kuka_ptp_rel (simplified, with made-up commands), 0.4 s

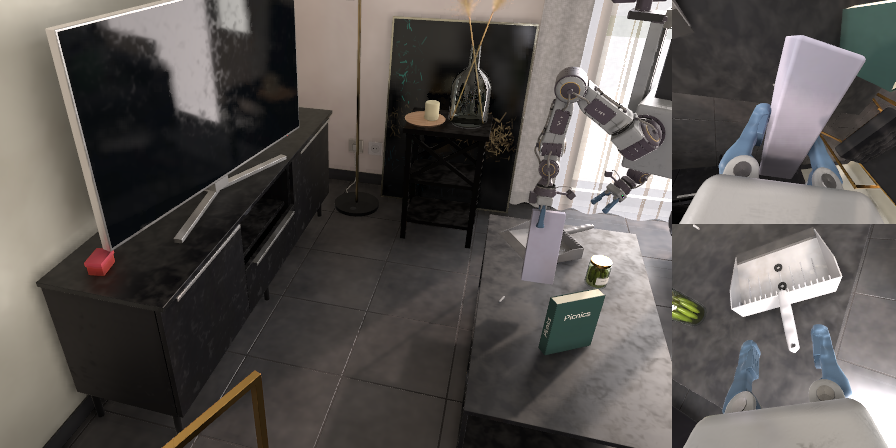R joints 131 133 -20 121 10 9 8, 158 -154 547, 46 58 -67, 78 -62 0, 58. L joints 133 16 -7 135 22 2 8, 234 342 683, -10 24 -96, -38 89 26, 29. Torso joints 303. Base. Camera -217 1998 1648, 53 -67 -52, -79 -61 -1

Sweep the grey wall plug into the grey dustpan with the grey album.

R: PTP_REL {A1 5.34, A2 3.32, A3 -3.64, A4 -5.63, A5 0.68, A6 -0.66, A7 -1.59}
R: GRIP(55.0)
L: PTP_REL {A1 -1.66, A2 1.99, A3 -2.35, A4 -4.35, A5 -0.92, A6 -1.14, A7 -3.90}
L: GRIP(0.0)
